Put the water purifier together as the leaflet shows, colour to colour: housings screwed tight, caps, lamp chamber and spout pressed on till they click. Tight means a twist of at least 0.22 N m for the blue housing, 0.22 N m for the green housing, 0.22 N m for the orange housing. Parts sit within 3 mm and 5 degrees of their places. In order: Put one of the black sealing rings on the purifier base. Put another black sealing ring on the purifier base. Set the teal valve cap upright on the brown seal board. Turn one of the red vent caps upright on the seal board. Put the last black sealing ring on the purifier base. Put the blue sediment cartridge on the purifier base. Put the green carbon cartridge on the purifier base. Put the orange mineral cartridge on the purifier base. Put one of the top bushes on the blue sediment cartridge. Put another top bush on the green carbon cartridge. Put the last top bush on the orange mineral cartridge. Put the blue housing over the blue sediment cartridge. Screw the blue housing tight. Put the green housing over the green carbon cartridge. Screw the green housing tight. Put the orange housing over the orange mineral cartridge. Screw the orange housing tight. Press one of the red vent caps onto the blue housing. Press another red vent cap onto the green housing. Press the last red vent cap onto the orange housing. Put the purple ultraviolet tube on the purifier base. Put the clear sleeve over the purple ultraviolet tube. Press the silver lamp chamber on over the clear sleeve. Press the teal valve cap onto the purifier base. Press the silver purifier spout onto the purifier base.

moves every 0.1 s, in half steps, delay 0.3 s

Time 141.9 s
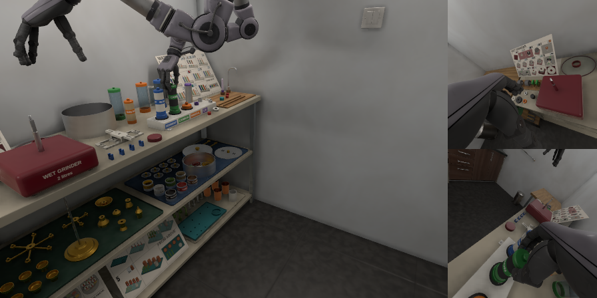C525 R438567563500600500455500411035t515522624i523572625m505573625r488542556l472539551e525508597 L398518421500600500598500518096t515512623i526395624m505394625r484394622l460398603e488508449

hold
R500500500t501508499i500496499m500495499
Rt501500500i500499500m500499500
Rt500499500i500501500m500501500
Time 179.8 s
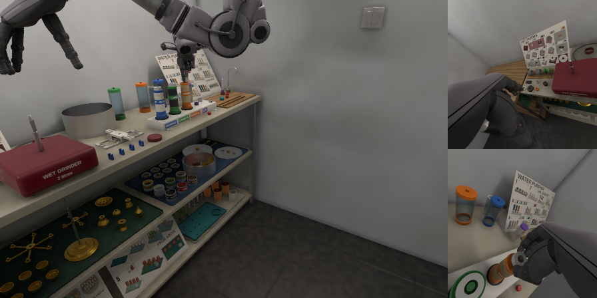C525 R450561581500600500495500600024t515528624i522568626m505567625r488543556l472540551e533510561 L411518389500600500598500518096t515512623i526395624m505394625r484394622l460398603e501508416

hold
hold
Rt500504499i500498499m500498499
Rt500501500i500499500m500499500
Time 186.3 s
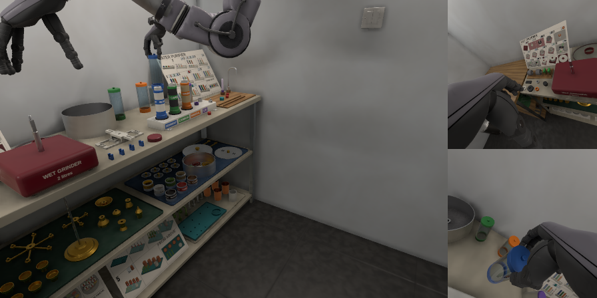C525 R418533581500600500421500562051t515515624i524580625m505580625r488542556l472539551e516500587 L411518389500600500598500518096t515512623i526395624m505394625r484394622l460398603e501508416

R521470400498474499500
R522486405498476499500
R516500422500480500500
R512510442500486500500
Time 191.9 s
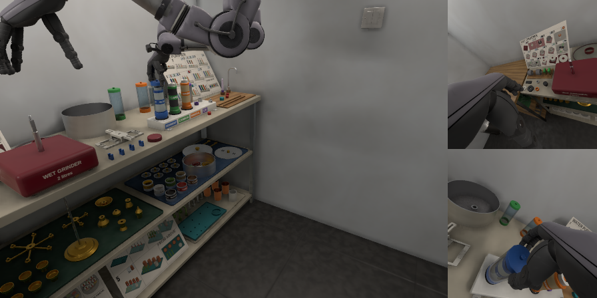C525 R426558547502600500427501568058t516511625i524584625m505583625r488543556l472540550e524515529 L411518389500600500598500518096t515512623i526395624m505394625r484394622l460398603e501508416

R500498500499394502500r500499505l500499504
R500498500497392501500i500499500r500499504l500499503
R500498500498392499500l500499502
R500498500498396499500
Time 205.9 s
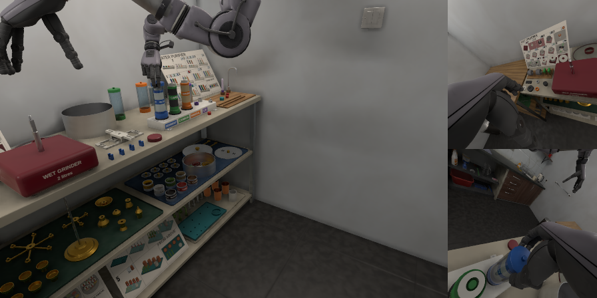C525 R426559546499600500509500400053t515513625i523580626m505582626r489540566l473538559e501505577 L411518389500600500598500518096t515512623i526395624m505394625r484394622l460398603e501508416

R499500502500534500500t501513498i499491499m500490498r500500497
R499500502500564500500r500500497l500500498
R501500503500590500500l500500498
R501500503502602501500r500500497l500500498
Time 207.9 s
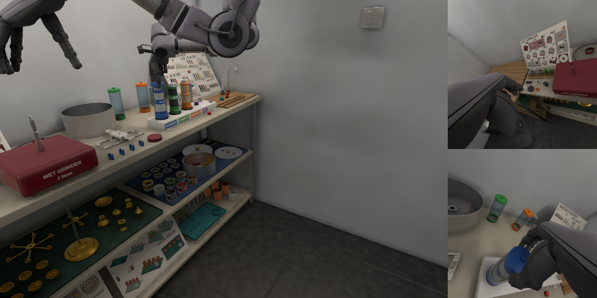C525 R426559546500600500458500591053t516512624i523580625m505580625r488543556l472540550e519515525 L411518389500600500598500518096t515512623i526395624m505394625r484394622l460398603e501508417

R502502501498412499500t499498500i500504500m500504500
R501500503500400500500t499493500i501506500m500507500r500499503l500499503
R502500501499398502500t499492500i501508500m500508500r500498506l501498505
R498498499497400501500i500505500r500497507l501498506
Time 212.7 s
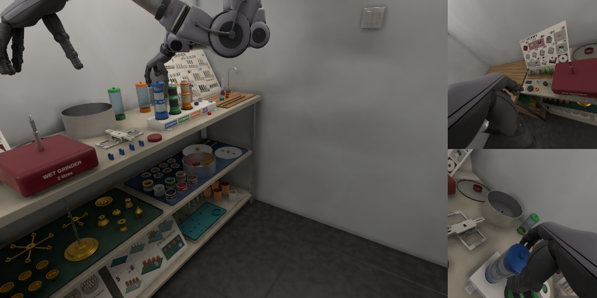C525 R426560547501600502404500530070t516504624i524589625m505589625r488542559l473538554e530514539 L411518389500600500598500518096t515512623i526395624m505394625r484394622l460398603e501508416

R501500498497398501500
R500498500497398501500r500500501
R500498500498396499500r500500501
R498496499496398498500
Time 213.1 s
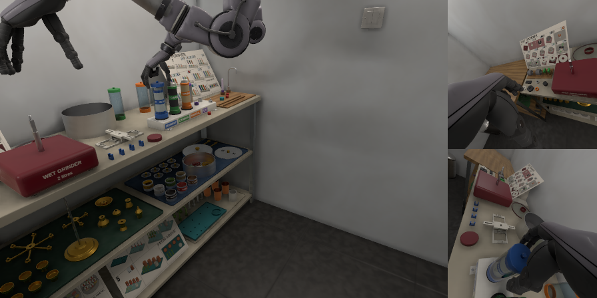C525 R426560547500600502409501459072t515503624i524590625m505590625r489540565l473537559e529510563 L411518389500600500598500518096t515512623i526395624m505394625r484394622l460398603e501508416

R498498499496398498500
R498496499496400498500t500502500i500498500m500498500
R499496497496422498500t500506500i499494500m500495500
R499498497498448499500t500509500i499491500m500492500
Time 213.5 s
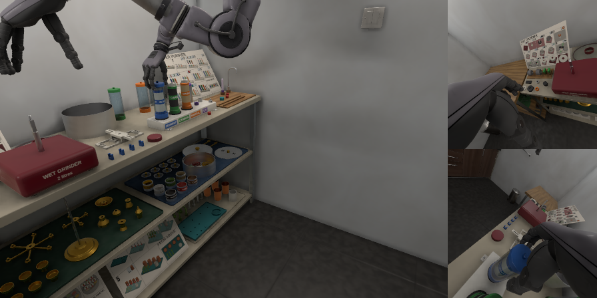C525 R427560547499600502459501409072t515503624i524590625m505590625r489540566l473537559e516504580 L411518389500600500598500518096t515512623i526395624m505394625r484394622l460398603e501508417

R500498500498472499500t500511500i499490500m500490500
R500498500t500511500i499489500m500489500
Rt499500500i500499500m500500499
Rt500504500i500498500m500499499r500500499l500500499
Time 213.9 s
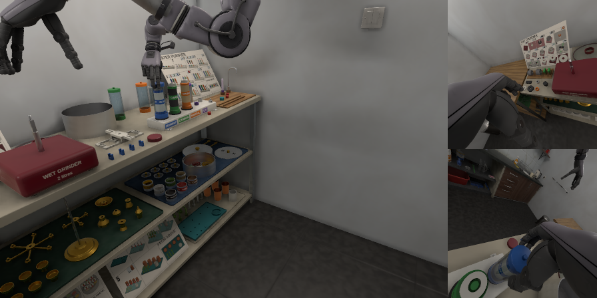C525 R426560547499600500507500400059t515510624i524583625m505585625r489540566l473537559e502505577 L411518389500600500598500518096t515512623i526395624m505394625r484394622l460398603e501508417

R499500502500502500500t501510499i500496500m500496499r500500497l500500497
R500500500500516500500t501512499i500494500m500493499
R500500500500534500500t501513498i499490499m500491499r500500497
R502500501500564500500t501513498r500500497l500500498
R499502502502590501500t501514498m500491499l500500498
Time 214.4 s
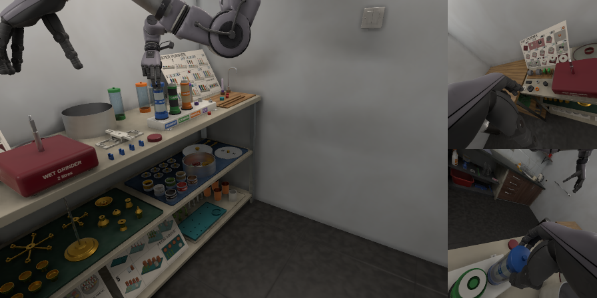C525 R426560547499600500509500400053t515514625i524582626m505583625r489540565l473537558e501505576 L411518389500600500598500518096t515512623i526395624m505394625r484394622l460398603e501508416

R501502503502600501500r500500497l500500498
R501500503500604500500l500501498
R501502503500606500500t501513498r500501497l500501498
R501502503502606501500
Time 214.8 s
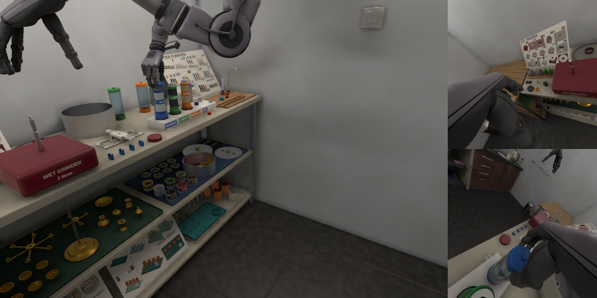C525 R426560546500600501467500406051t515515624i524581626m505582625r489540561l473537555e511504580 L411518389500600500598500518096t515512623i526395624m505394625r484394622l460398603e501508416

R500502504504606502500
R500502504504606502500r500501498l500501499
R500502504503604499500
R501502503503606499500t498513498r500501499l500501499
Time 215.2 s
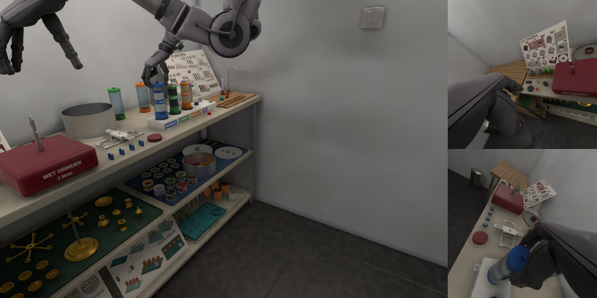C525 R426560546500600500411500454051t516515624i524581626m505582626r488541558l473538553e527508569 L411518389500600500598500518096t515512623i526395624m505394625r484394622l460398603e501508416

R502502505503606499500
R503502503503606499500
R503502503503606497500
R503502503503598497500t498511499i500494499m500495499l500501499
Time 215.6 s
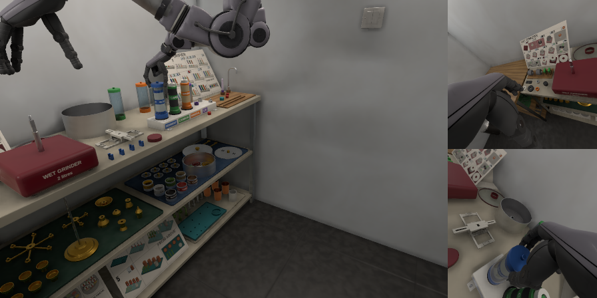C525 R426560546500600499404500527051t517514624i524581625m505581626r488542556l472539552e531514543 L411518389500600500598500518096t515512623i526395624m505394625r484394622l460398603e501508416

R505500504503566499500t499504500i500498500m500499500l500501500
R505500504503528499500t501500500i500501500m500501500l500500501
R505502504501492498500t501500500m500501500l500499501
R501502503501468498500i500501500m500502500l500499500
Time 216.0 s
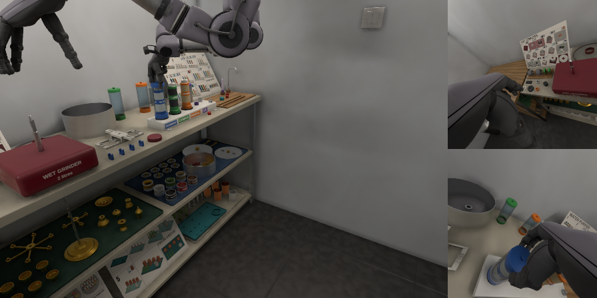C525 R426560546500600499448500585052t517513624i523580625m505580625r488542556l472540551e521515527 L411518389500600500598500518096t515512623i526395624m505394625r484394622l460398603e501508417

R501502503501438498500t499500500i500502500m500502500
R502502501499412497500t499498500i500504500m500504500
R502500501498400499500t498494500i501507500m500506500r500499503l500499502
R500498500499398502500t498492500i501508500m500507500r500499505l500499505
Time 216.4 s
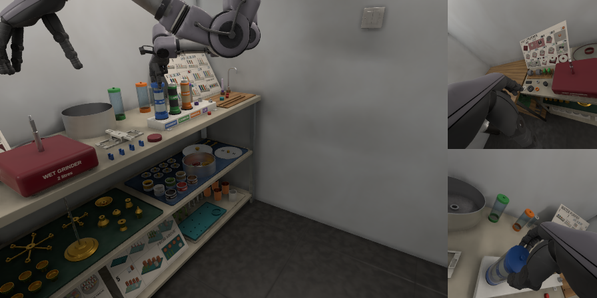C525 R426560547500600501450500586055t518511624i524581625m505581625r488542556l472539552e521515526 L411518389500600500598500518096t515512623i526395624m505394625r484394622l460398603e501508416

R500498500499398502500i500505500r500499505
R500498500497396501500t499497500r500499506l500499505
R498498499497398501500r500499505
R498498499497396501500
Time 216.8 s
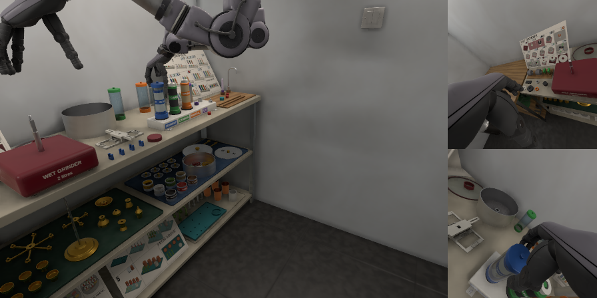C525 R426560547501600501408501538067t516506625i524589625m505587626r488542559l473538554e530514539 L411518389500600500598500518096t515512623i526395624m505394625r484394622l460398603e501508416

R500498500497398501500l500500501
R498496499497396501500r500500501
R499496497496398498500l500500501
R499498497496396498500
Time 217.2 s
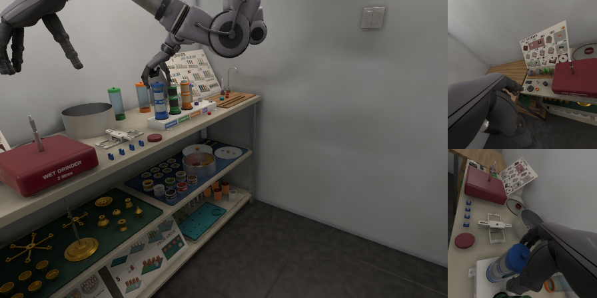C525 R426561547500600502405501467072t516503624i524590625m505590625r489540565l473537559e529510563 L411518389500600500598500518096t515512623i526395624m505394625r484394622l460398603e501508416

R498496499496398500500
R498496499496400500500t499501500i500499500m500498500
R499496497497422501500t499505500i500495500m500495500
R500496496498446499500t500508500i499492500m500492500
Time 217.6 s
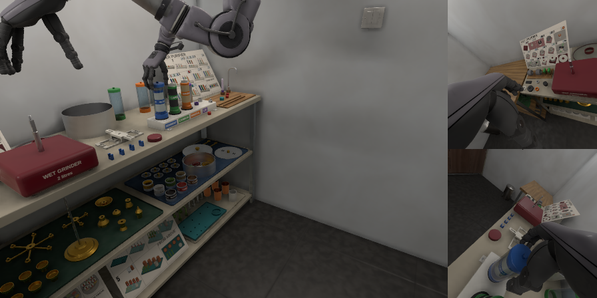C525 R427561547500600502451502413072t516503624i524590625m505590625r489540566l473537559e516504579 L411518389500600500598500518096t515512623i526395624m505394625r484394622l460398603e501508416

R501498498498472499500t500511500i499490500m500490500
Rt500511500i499489500m500489500
Rt500510500i499494500m500501500
Rt500501500i500499500m500498499
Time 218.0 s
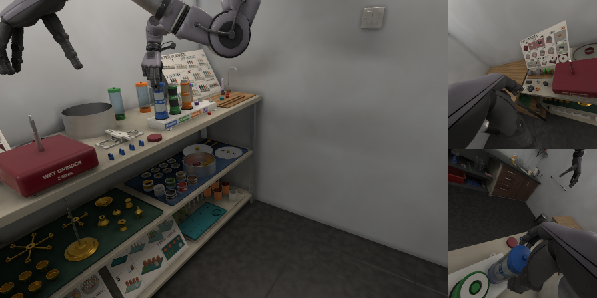C525 R427560547499600501505501400063t515507625i524586625m505585626r489540566l473537560e502505577 L411518389500600500598500518096t515512623i526395624m505394625r484394622l460398603e501508417

R499500502500502500500t501507499i500497499m500496498r500500497l500500498
R500500500500514500500t501511498i500494499m500491498
R499500502500534500500r500500497l500500497
R499500502500564500500t501514498i499491499m500490498r500500497
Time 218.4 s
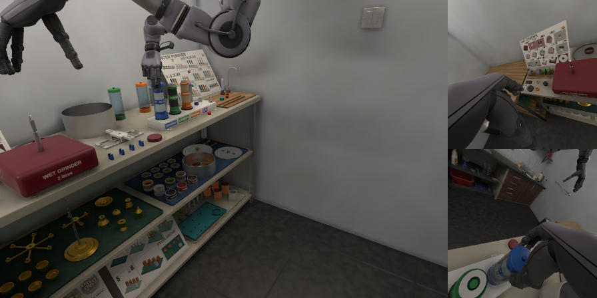C525 R426560547499600500509500400054t515513625i524581626m505583626r489540566l473537560e501505576 L411518389500600500598500518096t515512623i526395624m505394625r484394622l460398603e501508416

R499500502500590500500l500500498
R499500502502602501500r500500497l500500498
R499500502501604503500r500500497l500500498
R501500503501604503500
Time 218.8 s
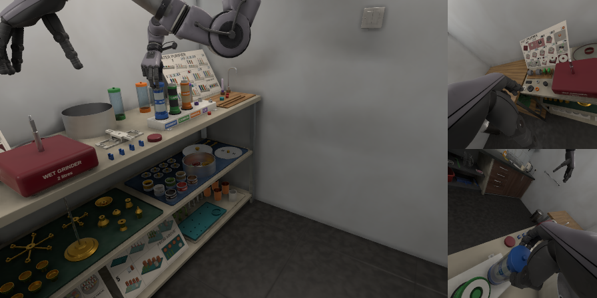C525 R426560546500600500484500401052t515514624i524581625m505582625r489540562l473537557e507504579 L411518389500600500598500518096t515512623i526395624m505394625r484394622l460398603e501508416

R500500504501604503500m500490499r500501497l500501498
R500500504502606501500
R500500504502600501500
R500500504502564501500t498513498r500501499l500501498
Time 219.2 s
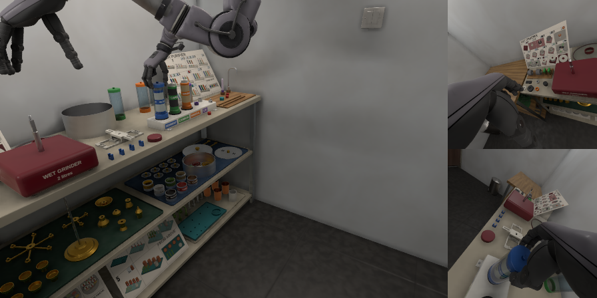C525 R426560546500600500423500437052t516515624i524581625m505582625r489540559l473537554e523507574 L411518389500600500598500518096t515512623i526395624m505394625r484394622l460398603e501508416

hold
R502500505503504499500
R502500505
Rm500491498r500501500l500501499
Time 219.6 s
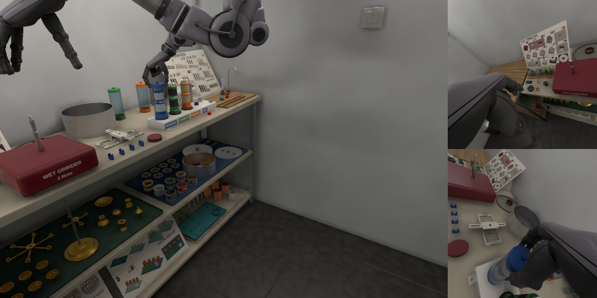C525 R426560546500600499400500496052t516514624i524581625m505581626r488542557l473539553e531512554 L411518388500600500598500518096t515512623i526395624m505394625r484394622l460398603e501508416

R502500505503502499500
R502500505503516499500
R501500507503530499500
R501500507500538500500
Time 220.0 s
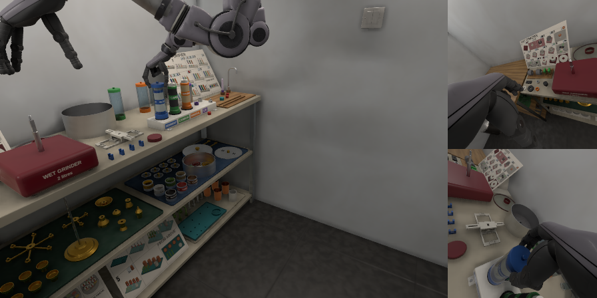C525 R426560546500600500400500498052t516514624i524581625m505581626r488542556l472539551e531513553 L411518389500600500598500518096t515512623i526395624m505394625r484394622l460398603e501508416

R501500507500540500500
R503500508503540499500
R503500508503540499500
R503500503501532498500
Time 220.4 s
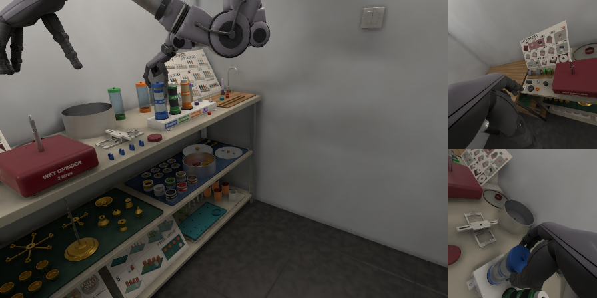C525 R426560546500600500401500515052t514514624i524580625m505581625r488543556l472540550e531513546 L411518389500600500598500518096t515512623i526395624m505394625r484394622l460398603e501508416

R503500503501520498500t504514499
R503500503501516498500
R501500503500500500500
Rt507514499
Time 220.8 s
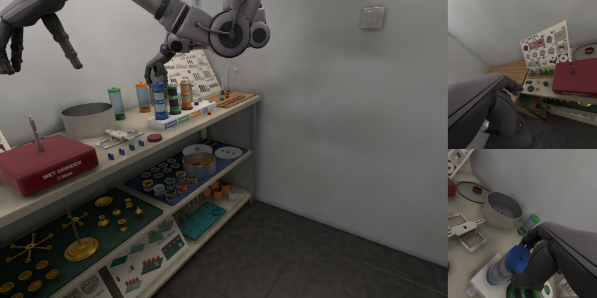C525 R426560546500600500408500540051t511514624i524580625m505580625r488543556l472540550e530514539 L411518389500600500598500518096t515512623i526395624m505394625r484394622l460398603e501508416

hold
hold
hold
R502500501500504500500
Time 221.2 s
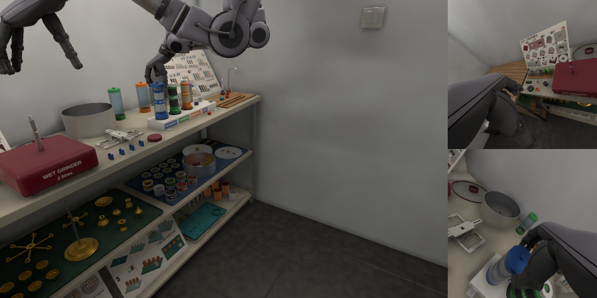C525 R426560546499600500409499542051t512513624i524580625m505579625r488543556l472540550e530514538 L411518389500600500598500518096t515512623i526395624m505394625r484394622l460398603e501508416

R502500501500514500500t506515498m500494499
R500500500500522500500
R500500500500518500500
R501500498t508515499
hold
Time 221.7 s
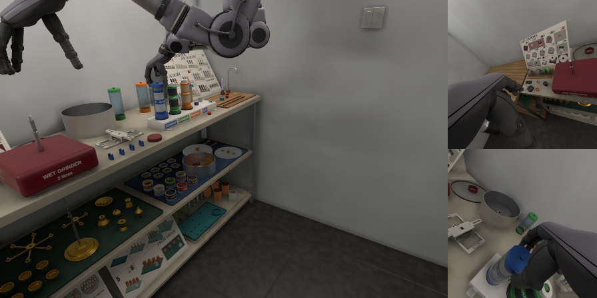C525 R426560546499600500410500544051t512513624i524580625m505579625r488543556l472540550e530514538 L411518389500600500598500518096t515512623i526395624m505394625r484394622l460398603e501508416

hold
Rt505507500i499496500m500497500
Rt500500499i500499500m500499500
Rt500499500i500501500m500501500
hold
Rt500499500i500501500m500501500
